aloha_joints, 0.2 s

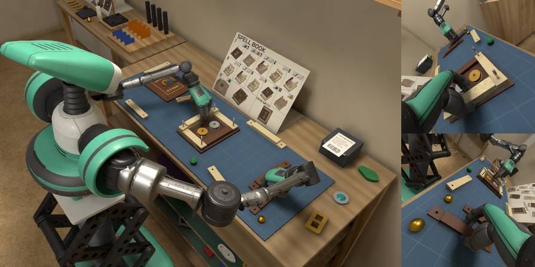R joints 80 62 -84 57 125 -86 -103, 496 -419 25, 0 0 -100, -5 100 0, 26, tips 15 25 125, 24 65 125, 6 66 125, -10 40 63, -21 39 57. L joints 59 21 -42 74 78 -85 -56, 544 51 52, -1 -1 -100, 2 100 -1, 27, tips 15 -27 124, 24 -69 125, 6 -68 125, -10 -40 64, -21 -39 57. Torso joints 259. Base. Camera -193 -859 1081, 46 56 -70, 77 -63 0
[1.030, 0.366, -0.736, 1.289, 1.369, -1.491, -0.985, 0.28, 0.015, -0.027, 0.124, 0.024, -0.069, 0.125, 0.006, -0.068, 0.125, -0.010, -0.040, 0.064, -0.021, -0.039, 0.057, 1.396, 1.080, -1.467, 0.995, 2.180, -1.500, -1.801, 0.27, 0.015, 0.025, 0.125, 0.024, 0.065, 0.125, 0.006, 0.066, 0.125, -0.010, 0.040, 0.063, -0.021, 0.039, 0.057, 0.259, 0.000, 0.000, 0.000]

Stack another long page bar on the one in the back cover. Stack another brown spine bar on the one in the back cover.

[1.028, 0.368, -0.736, 1.289, 1.368, -1.490, -0.987, 0.33, 0.015, -0.024, 0.124, 0.024, -0.070, 0.125, 0.006, -0.070, 0.125, -0.010, -0.041, 0.064, -0.021, -0.039, 0.057, 1.396, 1.080, -1.467, 0.994, 2.180, -1.500, -1.801, 0.23, 0.015, 0.027, 0.124, 0.024, 0.065, 0.126, 0.006, 0.065, 0.124, -0.010, 0.041, 0.064, -0.021, 0.039, 0.058, 0.259, 0.000, 0.000, 0.000]
